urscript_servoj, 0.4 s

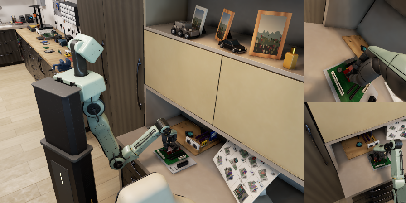R joints 41 9 123 26 -102 -33, 488 -221 89, 0 0 -100, 100 7 0, 12, tips 19 34 149, 21 75 150, 8 54 84, -13 51 75. Torso joints 552. Base. Camera -702 -895 1148, 73 49 -47, 56 -83 1
servoj([0.7148, 0.1545, 2.1429, 0.4506, -1.7878, -0.5720])
rq_move(229)
set_thumb([0.019, 0.034, 0.149])
set_index([0.021, 0.075, 0.150])
set_middle([0.008, 0.054, 0.084])
set_ring([-0.013, 0.051, 0.075])
set_torso([0.552])
set_base([0.000, 0.000, 0.0000])

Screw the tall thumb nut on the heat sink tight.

servoj([0.7139, 0.1549, 2.1430, 0.4491, -1.7882, -0.5713])
rq_move(246)
set_thumb([0.002, 0.041, 0.148])
set_index([0.038, 0.070, 0.150])
set_middle([0.008, 0.054, 0.083])
set_base([0.000, 0.000, -0.0002])
